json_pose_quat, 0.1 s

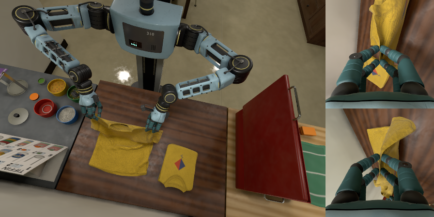R 508 -158 1022, 54 22 -81, -84 21 -50, 0, tips 19 -7 132, 19 9 132, -19 7 132, -19 -8 133. L 511 128 1020, 54 -22 -81, -84 -20 -50, 0, tips 19 6 131, 19 -8 133, -19 -8 133, -19 7 133. Base. Camera 711 149 1783, -39 2 -92, -19 98 10
{"right": {"position": [0.508, -0.158, 1.022], "rotation": [0.289, -0.619, 0.724, -0.097], "gripper": 0.000, "thumb": [0.019, -0.007, 0.132], "index": [0.019, 0.009, 0.132], "middle": [-0.019, 0.007, 0.132], "ring": [-0.019, -0.008, 0.133]}, "left": {"position": [0.511, 0.128, 1.020], "rotation": [0.097, -0.718, 0.626, -0.289], "gripper": 0.000, "thumb": [0.019, 0.006, 0.131], "index": [0.019, -0.008, 0.133], "middle": [-0.019, -0.008, 0.133], "ring": [-0.019, 0.007, 0.133]}, "base": [0.000, 0.000, 0.000]}

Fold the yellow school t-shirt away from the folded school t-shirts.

{"right": {"position": [0.470, -0.158, 0.990], "rotation": [0.267, -0.629, 0.726, -0.079], "thumb": [0.019, 0.023, 0.113], "index": [0.019, -0.031, 0.102], "middle": [-0.019, -0.031, 0.103], "ring": [-0.019, 0.031, 0.103]}, "left": {"position": [0.473, 0.128, 0.989], "rotation": [0.075, -0.721, 0.636, -0.266], "thumb": [0.019, -0.020, 0.114], "index": [0.019, 0.033, 0.101], "middle": [-0.019, 0.033, 0.101], "ring": [-0.019, -0.034, 0.100]}}
